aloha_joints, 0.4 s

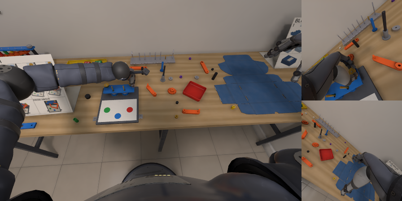R joints 45 122 -39 119 110 -51 8, 379 -480 1128, 0 0 -100, 100 0 0, 96, tips 15 -12 123, 21 106 124, 4 106 125, -13 107 122, -28 104 102. L joints 84 21 -106 88 -134 59 -100, 610 30 862, 0 -1 -100, -99 10 0, 16, tips 20 -32 123, 24 -59 123, 5 -68 126, -10 -43 56, -22 -42 51. Torso joints 698. Base. Camera 121 -12 1397, 55 -8 -83, -14 -99 0
[1.459, 0.364, -1.854, 1.532, -2.343, 1.023, -1.743, 0.17, 0.020, -0.032, 0.123, 0.024, -0.059, 0.123, 0.005, -0.068, 0.126, -0.010, -0.043, 0.056, -0.022, -0.042, 0.051, 0.778, 2.137, -0.683, 2.075, 1.915, -0.890, 0.142, 1.00, 0.015, -0.012, 0.123, 0.021, 0.106, 0.124, 0.004, 0.106, 0.125, -0.013, 0.107, 0.122, -0.028, 0.104, 0.102, 0.698, 0.000, 0.000, 0.000]

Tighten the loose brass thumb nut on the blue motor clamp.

[1.460, 0.369, -1.856, 1.530, -2.340, 1.029, -1.743, 0.38, 0.014, -0.020, 0.124, 0.023, -0.073, 0.125, 0.006, -0.074, 0.125, -0.010, -0.042, 0.059, -0.022, -0.041, 0.054, 0.778, 2.138, -0.683, 2.075, 1.915, -0.890, 0.142, 1.00, 0.015, -0.012, 0.123, 0.021, 0.106, 0.124, 0.004, 0.106, 0.125, -0.013, 0.107, 0.122, -0.028, 0.104, 0.102, 0.698, 0.000, 0.000, 0.001]
